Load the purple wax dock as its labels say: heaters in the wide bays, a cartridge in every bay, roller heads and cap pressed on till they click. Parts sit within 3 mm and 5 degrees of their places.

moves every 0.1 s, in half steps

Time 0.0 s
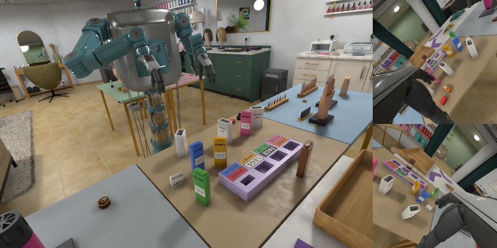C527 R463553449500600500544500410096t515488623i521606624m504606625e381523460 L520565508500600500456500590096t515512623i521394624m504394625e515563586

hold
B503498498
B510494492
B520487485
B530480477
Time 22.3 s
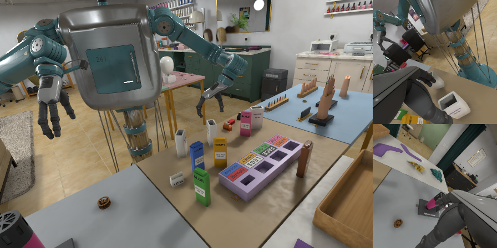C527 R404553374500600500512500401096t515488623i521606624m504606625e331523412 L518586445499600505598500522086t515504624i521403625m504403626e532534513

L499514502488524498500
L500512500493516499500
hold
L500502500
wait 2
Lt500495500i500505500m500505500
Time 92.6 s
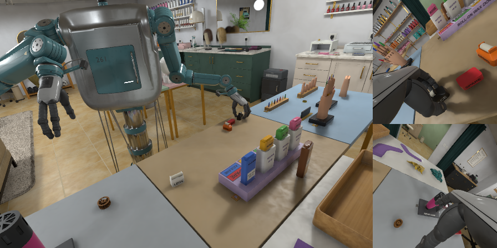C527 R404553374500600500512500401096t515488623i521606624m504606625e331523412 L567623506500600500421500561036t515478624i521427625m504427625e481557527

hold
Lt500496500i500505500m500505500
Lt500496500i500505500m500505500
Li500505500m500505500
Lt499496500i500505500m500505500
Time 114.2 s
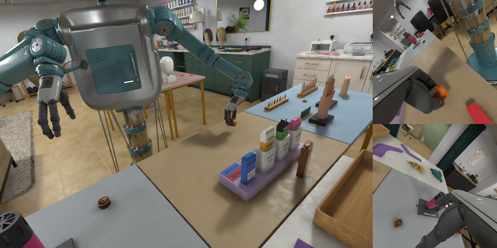C527 R404553374500600500512500401096t515488623i521606624m504606625e331523412 L548613470500600500567500574018t515469624i520436625m505436625e522535530

L552448437499460502500
L551454438500460500500
L550458442500460500500
L548458444500460500500
L547460446500460500500
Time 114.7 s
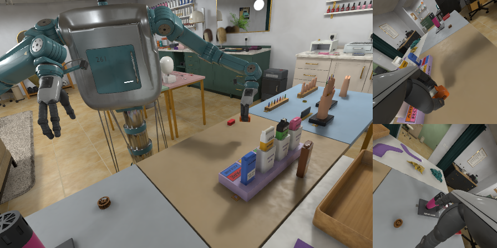C527 R404553374500600500512500401096t515488623i521606624m504606625e331523412 L561601455499600500536500593018t515469624i520436625m505436625e527533526

L546460447498460499500
L543462447498460499500
L542464449500460500500
L543464447500460500500e525482479
L545462449500460500500
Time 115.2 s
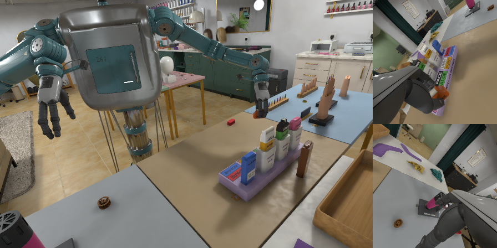C527 R404553374500600500512500401096t515488623i521606624m504606625e331523412 L573591441500600500501500600018t515469624i520436625m505436625e532530520

L545460449500460500500
L546460447498460499500
L547460446498460499500
L548458441500460500500
L551456438500460500500
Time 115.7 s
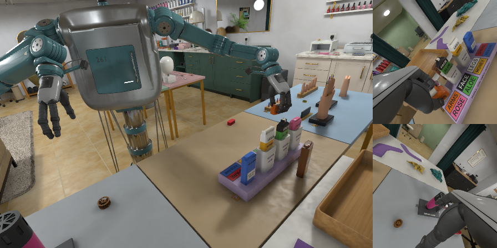C527 R404553374500600500512500401096t515488623i521606624m504606625e331523412 L585581426500600500466500594018t515469624i520436625m505436625e539524511

L554460433500460500500
L558470429500462500500
L550488442500468500500e520476428
L532516467498480499500e505496453
L513528487498490499500
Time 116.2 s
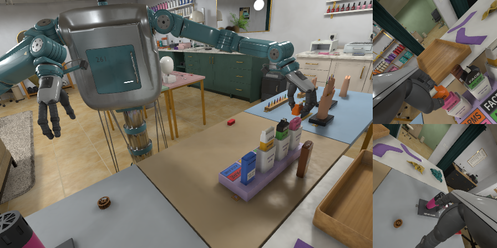C527 R404553374500600500512500401096t515488623i521606624m504606625e331523412 L596578413499600500442500582018t515469624i520436625m505436625e545519494

L501520496
hold
hold
hold
L497500503
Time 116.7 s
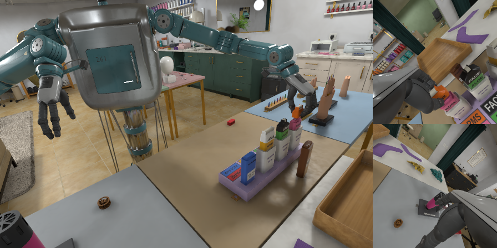C527 R404553374500600500512500401096t515488623i521606624m504606625e331523412 L596579413500600500442500581018t515469624i520436625m505436625e544520493

L495504503500502500500
L496518502
L497532500
L500534500
L501528498
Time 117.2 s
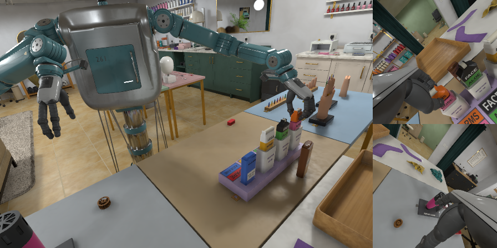C527 R404553374500600500512500401096t515488623i521606624m504606625e331523412 L596584413500600499442501582018t515469624i520436625m505436624e543522492

L499534502
L497542503
L499544504
L499544504
hold
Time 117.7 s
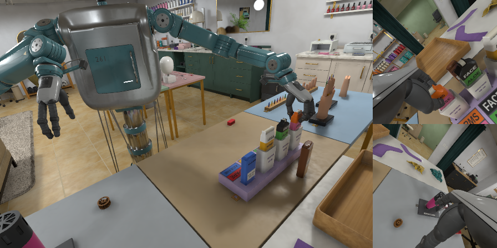C527 R403553374500600500512500401096t515488623i521606624m504606625e331523412 L596587413501600498442502582018t515469624i519437625m505437624e542524491

hold
L499520504
L498510506
L499504504
L499500502
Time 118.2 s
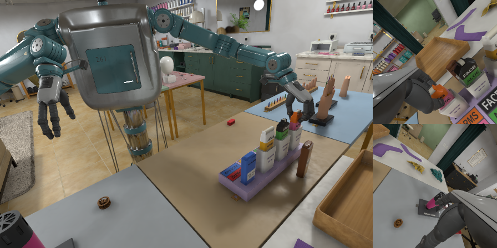C527 R404553374500600500512500401096t515488623i521606624m504606625e331523412 L596586413500600499442501582018t515469624i519437625m505436624e543524491

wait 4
L500502503
hold
hold
hold
Lt501484495i501510497m500505499
L500500500t499500500i500501500m500501500
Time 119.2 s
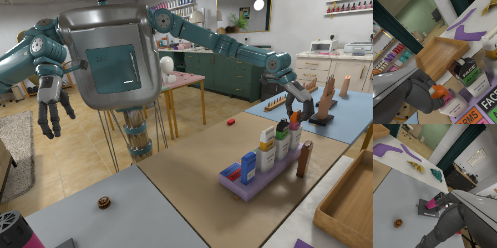C527 R404553374500600500512500401096t515488623i521606624m504606625e331523412 L596586413500600499442500582018t515470624i520436625m505436624e543524492

L500498500t500501500i500499500m500499500
L500492500t500501500i499498500m500498500
L500474500t500501500i500498500m500497500
L500452500t500502500i500497500m500497500
L498426506t500510499i500491500m500491500
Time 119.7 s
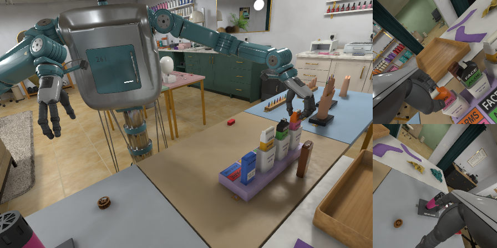C527 R404553374500600500512500401096t515488623i521606624m504606625e331523412 L596581413500600500442500582024t515473625i519433625m505433624e544521493

L491418514t500511499i501490500m500490500
L474454538500498500500t500508500i501493501m499493501e496496556
L460500565i501497500e472540575
L455532587500496500500
L455542590500496500500
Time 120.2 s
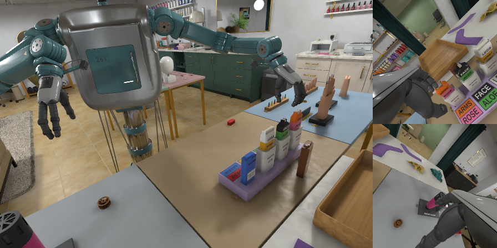C527 R404553374500600500512500401096t515488623i521606624m504606625e331523412 L589573425500600499441501581044t515483624i521424625m504424625e541522509

L452548590502494501500
L451548589502494501500
L449548588500494500500
L449548588500494500500
L451548589
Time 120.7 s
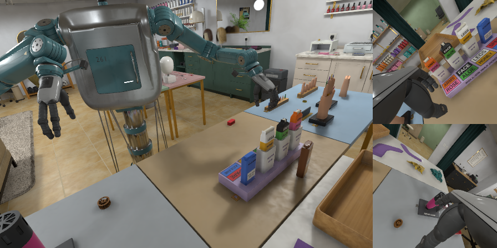C527 R404553374500600500512500401096t515488623i521606624m504606625e331523412 L576586449501600499437501577044t515483625i521424625m504424625e524532530

L452546587502496501500
L450548586502494501500
L450548586502494501500
L449548588500494500500e415506547
L451548589500496500500e410508540
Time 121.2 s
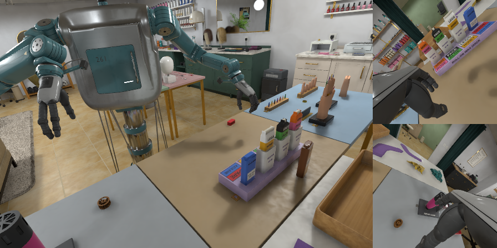C527 R404553374500600500512500401096t515488623i521606624m504606625e331523412 L563598471500600500433500574044t515483625i521424625m504424625e504533545

L452546587500496500500e408510531
L453544583e419500527
L460538571502496501500e441490522
L468530554e465486518
L483518530
